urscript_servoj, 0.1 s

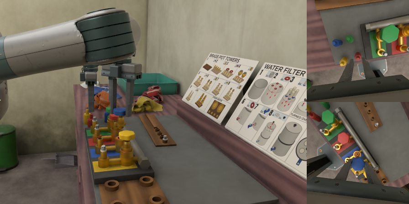R joints 106 37 -94 117 -76 89 -147, 513 -146 1006, -1 0 -100, 72 -69 -1, 50. L joints 93 45 -89 134 94 -91 -94, 440 184 931, 0 0 -100, -5 -100 0, 32. Torso joints 650. Base. Camera 344 -1045 1277, 29 92 -25, 96 -29 4
servoj([1.8508, 0.6473, -1.6389, 2.0473, -1.3231, 1.5598, -2.5604]) # right
rq_move(155) # right
servoj([1.6230, 0.7854, -1.5468, 2.3317, 1.6390, -1.5885, -1.6450]) # left
rq_move(190) # left
set_torso([0.650])
set_base([0.000, 0.000, 0.0000])

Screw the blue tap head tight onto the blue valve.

servoj([1.8062, 0.6159, -1.6321, 2.0442, -1.3700, 1.5522, -2.7703]) # right
rq_move(175) # right
servoj([1.6230, 0.7864, -1.5466, 2.3325, 1.6389, -1.5884, -1.6451]) # left
set_base([0.000, 0.000, -0.0002])
